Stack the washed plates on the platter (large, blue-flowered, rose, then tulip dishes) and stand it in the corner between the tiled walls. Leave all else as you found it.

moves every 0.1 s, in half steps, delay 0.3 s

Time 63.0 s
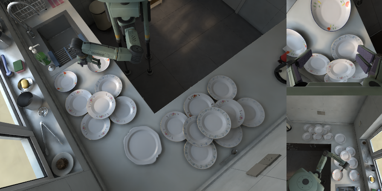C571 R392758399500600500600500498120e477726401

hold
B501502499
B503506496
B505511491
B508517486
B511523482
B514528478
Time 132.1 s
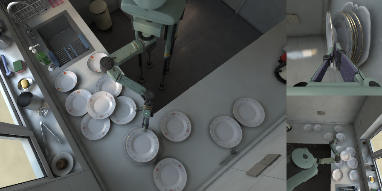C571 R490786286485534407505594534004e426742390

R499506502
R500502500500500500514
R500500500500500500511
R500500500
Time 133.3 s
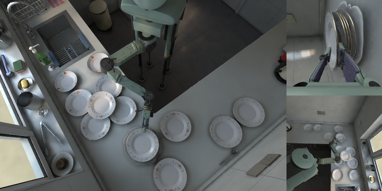C571 R490790286485539409506592538020e426743390

R501500498541500493500
R503498504532500495500
R506496515
R504496525
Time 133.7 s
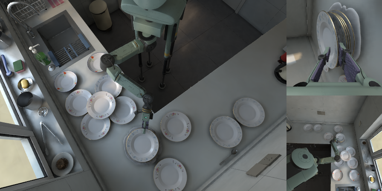C571 R489789285488566426510576565024e430730389

R503496531e491488516
R505496540e486500517
R508494555501500498500e476518523
R528492561501498498496e482516515
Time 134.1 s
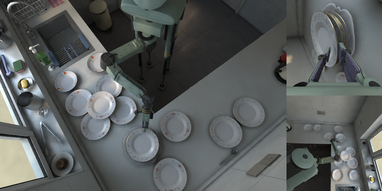C571 R490789288488570430511571569024e431728389

R557490557498496499500e502500497
R587492542496492500500e526494471
R605498522492488498500e537500454
R613500506490484497500e545508445
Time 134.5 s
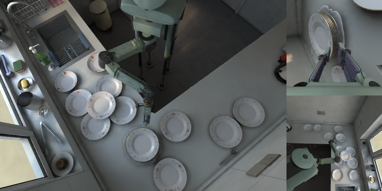C571 R496786301490570429511571569019e427730393

R614502497488480498500e546512446
R614502493486476497500e547520448
R617504492485474494500e548524451
R611504494485474494500
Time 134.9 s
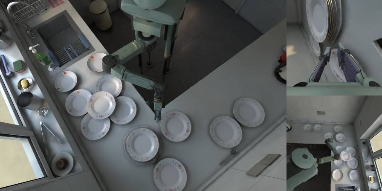C571 R516786304497566425506575566019e434730385

R614504497482472495500
R616506501482470495500
R616506505481468494500e546532464
R613508511481466494500e545532468
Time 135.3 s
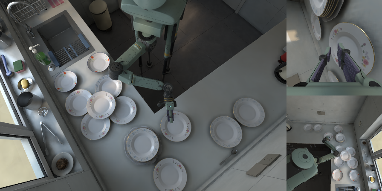C571 R540787303514557419497582558019e444734375

R609508518480468495500e542538471
R611512523481468494500e543544472
R613514527481468494500
R610514529482470495500
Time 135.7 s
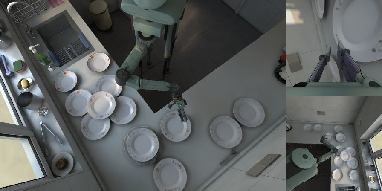C571 R567789305536544418488590542019e457743365

R609518531484472496500
R608522524486478497500e567542475
R603526516489482496500
R592530508492486498500
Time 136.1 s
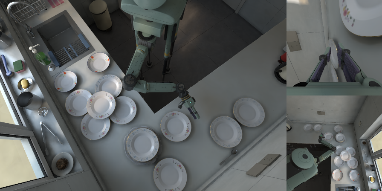C571 R591792311555532423484595528019e468753360

R567530494495492497500e553532491
R541524488
R516512493
hold
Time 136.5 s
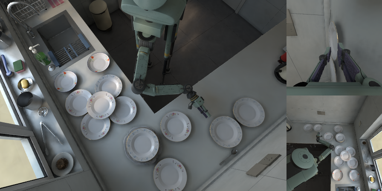C571 R610798313563526427483597520019e483761356

hold
hold
R518514487499500502500
R534526476
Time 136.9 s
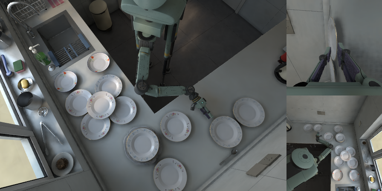C571 R612799312563525427484597520019e485762356

R540528465
R535516462
R527506469
R519504478500500500481e519496499
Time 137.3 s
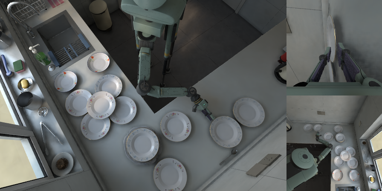C571 R616803309563526427483597519019e489764356

R509500489
hold
hold
R498494499
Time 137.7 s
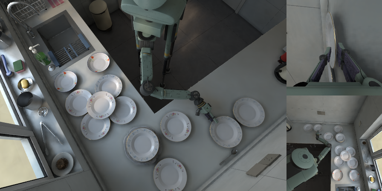C571 R622804303563526427483597519013e496766356

R493474501
R480452498
R457432494498506499500
R433428492497512496500e446452502
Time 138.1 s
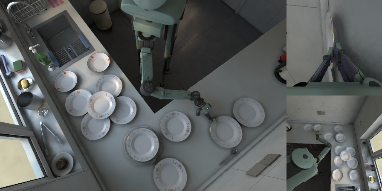C571 R621803303563526427482596520004e495764356

R415434492497516496500
R407444489499518497500
R401454488499522497500
R398460489498528499500e442480513
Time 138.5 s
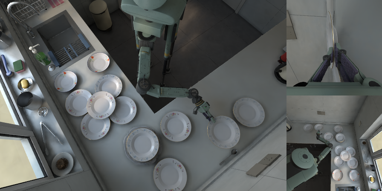C571 R608789302557527423484596522004e485753356

R394466489498532499500e448478515
R394468489499532497500e454476516
R391474485499534497500e454484516
R393476486499536497500e464486514
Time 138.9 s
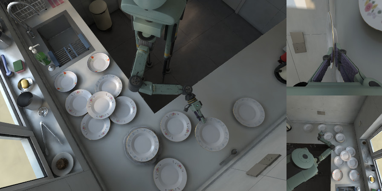C571 R590782300544529415487596526004e475749358

R394480484500538500500
R397482484500538500500
R393484482498538499500
R392488481498538499500e470496513
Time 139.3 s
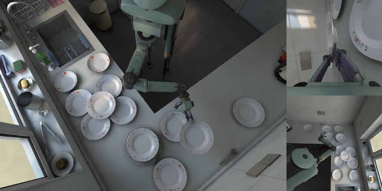C571 R568777297522531407494595530004e466744361

R390490480500536500500e473490515
R392492481500534500500e471494516
R390496480498534499500e465500517
R391498478497530501500e464502519
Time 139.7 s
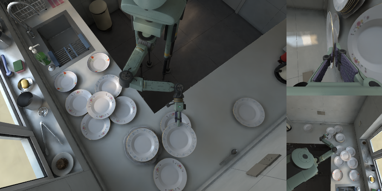C571 R545775293495533406502594533004e460742364

R391504478499526502500e460500523
R394508480499522502500e459504525
R393514482497520501500e454504529
R397520484497516501500
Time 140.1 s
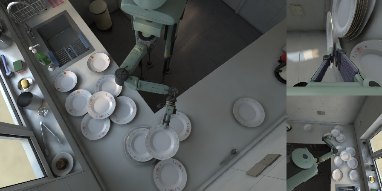C571 R520775288473535410510594533004e451742369

R420528487497510501500
R447532493
R472522496
hold
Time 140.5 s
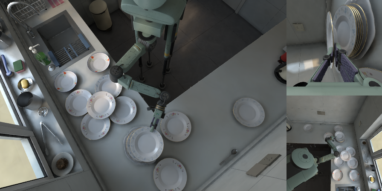C571 R501779284463535414514594532004e443743373

R502498501
hold
R500500500496502503500
R499508502
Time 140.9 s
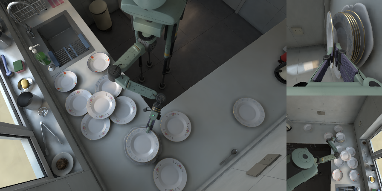C571 R496783283462535414514594532004e439745376

R501520503
R501522503
R499516502
R500506500
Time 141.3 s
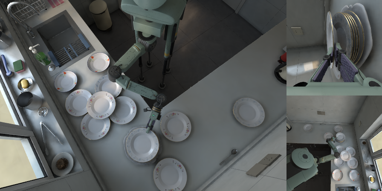C571 R496785284461535415514594532004e440747375

R500504500500500500514
R500502500500500500511
hold
hold
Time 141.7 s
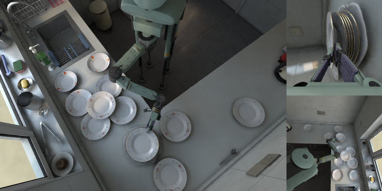C571 R496788284461535414514594532004e440748375

hold
hold
R500498500501500498505
R499496497513500493500e495488504
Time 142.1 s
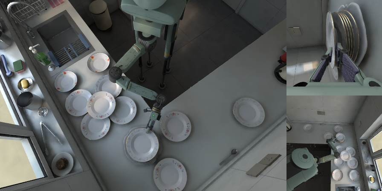C571 R496788284461535415514594532018e440749375

R498492495527500488500
R498492495535500483500
R497498496537500484500
R497500498537498484500e502486501
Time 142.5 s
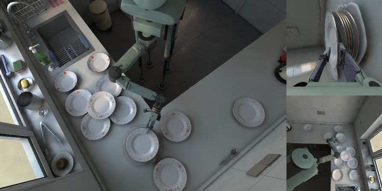C571 R496787283463545418518590541023e440747376

R500498500532498484500
R504496509519500490500
R510498519
R513498526
